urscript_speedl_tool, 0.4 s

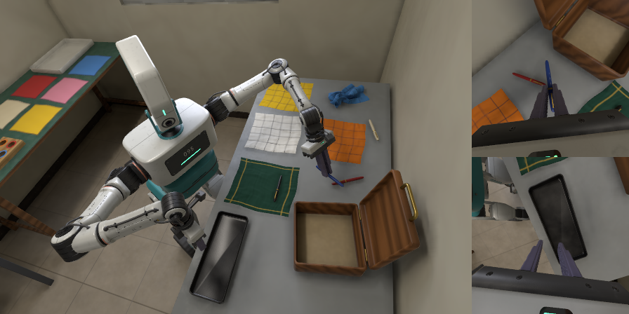R -265 905 369, 0 100 0, 67 0 -74, 40. L 228 959 650, 26 91 -32, -79 1 -61, 13. Base. Camera 1052, -11 77 62, 99 15 0

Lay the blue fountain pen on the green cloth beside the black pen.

speedl(in_tool([0.000, 0.000, 0.000, 0.00, 0.00, 0.00]), a=5) # right
rq_move(176) # right
speedl(in_tool([-0.105, 0.080, -0.054, -0.25, 0.00, 0.52]), a=5) # left
rq_move(236) # left
set_base([0.000, 0.000, 0.000])
